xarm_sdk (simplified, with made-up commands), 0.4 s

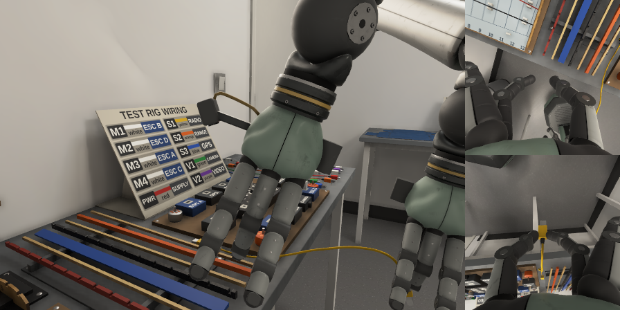R 449 74 58, 21 -4 -98, 49 87 7, 10, tips 0 -15 146, 23 101 130, 0 13 144, -23 103 129. L 690 139 158, 34 -2 -94, -26 -96 -7, 23, tips 0 21 145, 23 -101 131, 0 -20 146, -23 -101 131. Base. Camera 718 441 317, -5 -98 -21, -100 5 0
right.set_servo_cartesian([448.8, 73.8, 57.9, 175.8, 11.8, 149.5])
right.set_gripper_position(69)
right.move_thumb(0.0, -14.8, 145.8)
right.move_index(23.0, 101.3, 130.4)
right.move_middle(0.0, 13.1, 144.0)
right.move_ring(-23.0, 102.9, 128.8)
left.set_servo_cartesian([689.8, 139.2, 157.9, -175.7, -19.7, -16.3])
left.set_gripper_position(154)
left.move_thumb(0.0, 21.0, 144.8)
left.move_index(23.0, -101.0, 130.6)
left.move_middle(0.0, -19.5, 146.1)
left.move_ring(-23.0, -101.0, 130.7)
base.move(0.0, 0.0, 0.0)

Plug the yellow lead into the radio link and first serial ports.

right.set_servo_cartesian([449.3, 73.5, 57.8, 175.8, 11.7, 149.5])
right.set_gripper_position(0)
right.move_thumb(0.0, -0.8, 140.4)
right.move_index(23.0, 103.6, 128.1)
right.move_middle(0.0, -5.8, 135.0)
right.move_ring(-23.0, 102.8, 129.0)
left.set_servo_cartesian([690.2, 138.9, 157.6, -175.7, -19.6, -16.3])
left.set_gripper_position(157)
left.move_thumb(0.0, 21.4, 144.9)
left.move_index(23.0, -103.4, 128.4)
left.move_middle(0.0, -19.6, 146.1)
left.move_ring(-23.0, -103.4, 128.4)
base.move(-64.7, 59.1, -2.5)
